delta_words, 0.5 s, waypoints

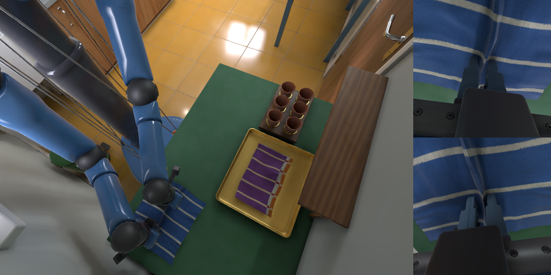R -258 783 -52, 0 100 0, 86 0 -51, 15. L -187 783 65, 0 100 0, -86 0 51, 14. Base. Camera 796, -7 92 38, 100 8 0

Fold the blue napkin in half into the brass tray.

R right 1 down 3 close 5 L right 1 down 4 tipaway 0 close 7 B500500500
